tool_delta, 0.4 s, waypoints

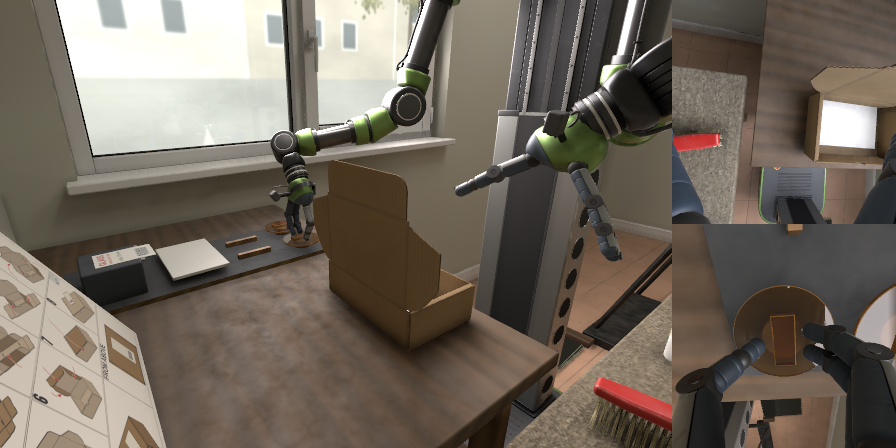R -103 359 945, -2 100 0, -60 -1 80, 35, tips 0 -27 145, 12 26 146, -12 25 146. L 241 166 452, -48 86 -19, -57 -13 81, 126, tips 0 103 127, 12 -103 129, -12 -103 129. Base. Camera 410, -1 34 94, 100 2 0

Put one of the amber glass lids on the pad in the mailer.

R499500504501498500500t500500500i500500500m500500500 L500500500t500500500i500500500m500500500 B500500500
